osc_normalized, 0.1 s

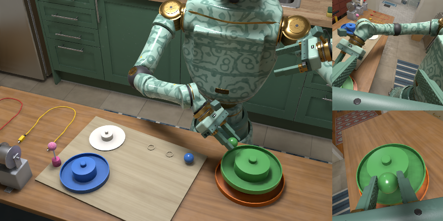R 575 103 130, 25 79 -56, 95 -31 0, 34. L 399 199 348, 3 -90 -44, -100 -4 1, 110. Camera 1498 162 1043, -72 -22 -65, -29 96 -1

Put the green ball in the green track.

[-0.003, 0.001, -0.059, 0.000, 0.000, 0.000, 0.56, 0.000, 0.000, 0.000, 0.000, 0.000, 0.000, -1.00]
